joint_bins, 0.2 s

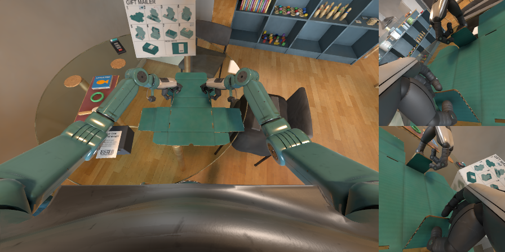R joints 44 13 -24 71 53 -63 -41, 603 -101 47, 10 14 -99, 57 80 17, 12, tips 18 28 109, 17 67 108, 6 43 74. L joints 49 16 -36 69 60 -57 -37, 604 81 47, 9 -14 -99, -55 82 -17, 12, tips 18 -28 109, 17 -67 108, 6 -43 74. Torso joints 277. Base. Head 0 62. Camera 145 0 563, 47 0 -88, 0 -100 0

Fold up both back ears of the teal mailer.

132 124 114 120 128 140 134 37 128 127 128 128 128 128 128 128 128 129 118 124 119 122 135 129 39 127 130 128 128 128 128 128 128 128 128 128 128 128 128 128
